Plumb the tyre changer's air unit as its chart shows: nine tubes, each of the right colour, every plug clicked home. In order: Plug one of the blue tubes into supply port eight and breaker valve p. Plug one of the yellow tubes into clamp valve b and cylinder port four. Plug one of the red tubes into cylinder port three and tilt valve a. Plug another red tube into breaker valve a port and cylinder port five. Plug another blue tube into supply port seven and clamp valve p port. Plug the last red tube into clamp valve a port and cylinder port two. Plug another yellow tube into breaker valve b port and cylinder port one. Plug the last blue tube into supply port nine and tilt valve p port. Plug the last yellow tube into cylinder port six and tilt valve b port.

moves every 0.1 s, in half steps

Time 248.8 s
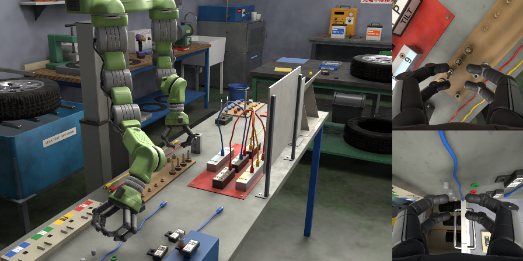C520 R438665490458565437584502445027t518478630i518521631m482522630r482478630e437614601 L482657635505597477402500481027t518522631i518478630m482479630r482522631e464606725

R480504481 L494502492
hold
hold
hold
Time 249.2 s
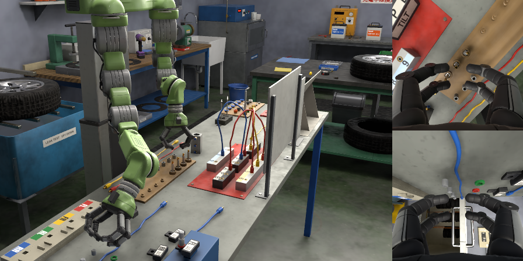C520 R436666487459562433585501448027t518478630i518521631m482522630r482478630e436615601 L481658634505597477402500481027t518522631i518478630m482479630r482522631e464606724

hold
hold
B500497500
B500490500
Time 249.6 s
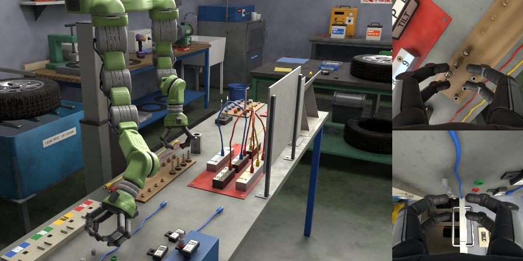C520 R436666487459562433585500448027t518478630i518521631m482522630r482478630e435615601 L481658633505597476402500481027t518522631i518478630m482479630r482522631e464606724

R498498502 B500479500
B500468500
B500458500
B500452500
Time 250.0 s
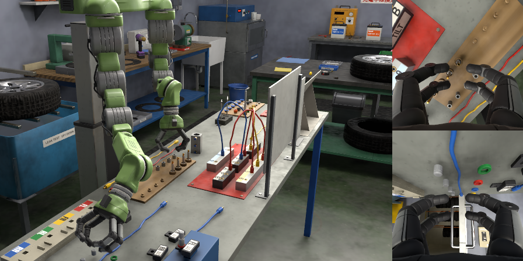C520 R431665477459562433585500448027t518478630i518521631m482522630r482478630e430615590 L476657623504597476402500481027t518522631i518478630m482479630r482522631e459606713

B500449500
B499448501
B499450501
B500456500
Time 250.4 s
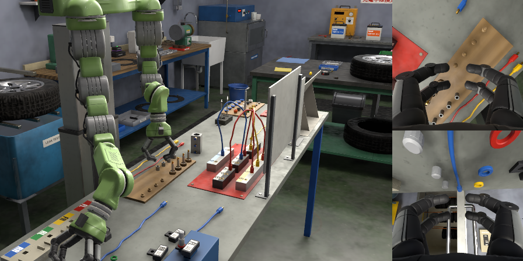C520 R421667456459562433585500448027t518478630i518521631m482522630r482478630e420615570 L466658602505597477402500481027t518522631i518478630m482479630r482522631e449606693

B500463500
B500472500
B500483500
hold
